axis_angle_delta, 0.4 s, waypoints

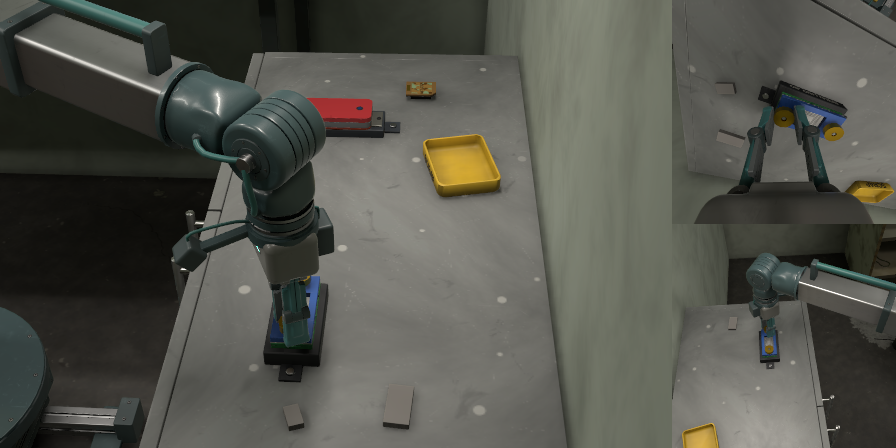R 687 -511 853, 0 0 -100, -24 97 0, 25. Base. Camera 697 -1208 1566, 4 76 -64, 100 -8 -3

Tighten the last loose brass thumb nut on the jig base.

position: 0.0 0.0 0.1; rotation: 0.00 0.00 -1.00 40.6; gripper: 4.0
base: 0.0 0.0 0.0
